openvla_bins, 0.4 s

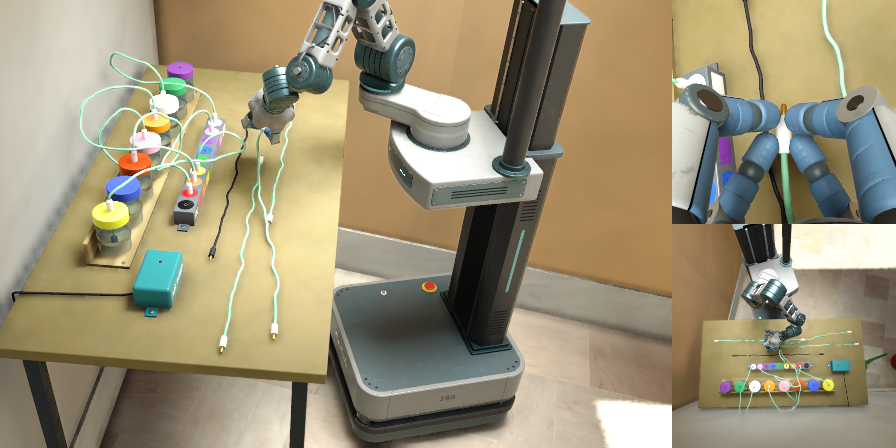R -173 -249 1845, -21 16 96, 29 95 -10, 17, tips 0 -17 155, 14 0 154, 0 19 156, -18 0 156. Base. Camera 1049, 6 -79 -61

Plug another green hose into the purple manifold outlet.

109 121 126 89 112 185 3 128 128 128 128 128 128 128 128 128 128 128 128 128 128 128
